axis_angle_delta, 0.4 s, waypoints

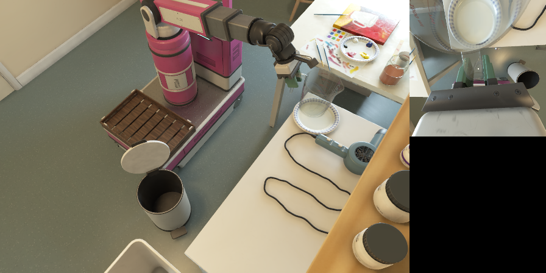R 37 761 953, -5 43 -90, 99 12 0, 22. Camera 775 1019 1792, -37 -38 -85, -62 78 -8

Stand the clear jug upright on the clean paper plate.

position: -0.7 2.5 -2.5; rotation: 0.63 0.05 -0.78 1.8; gripper: 0.0
